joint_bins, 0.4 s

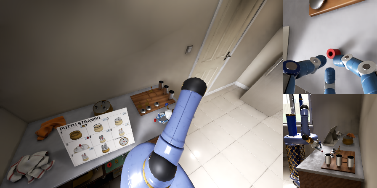R joints 56 46 -5 113 53 58 22, 371 -222 58, 41 56 -72, -42 -59 -69, 13, tips 0 -15 147, 13 7 147, -13 7 147. Torso joints 595. Base. Camera 15 116 786, 66 -31 -68, -42 -91 0

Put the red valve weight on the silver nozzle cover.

153 148 137 129 153 140 109 25 128 128 128 128 128 128 128 128 128 128 128 128 128
